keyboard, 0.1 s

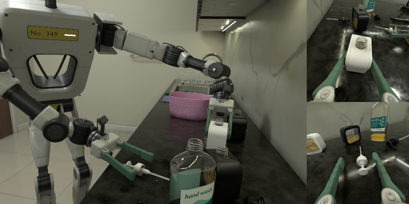R -27 341 559, 87 22 -45, -46 0 -89, 96. L 263 301 741, -27 59 -76, -94 0 33, 61. Camera 366, 1 24 97, 100 -3 0

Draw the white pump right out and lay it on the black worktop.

R> a2 r6 z28 L> x9
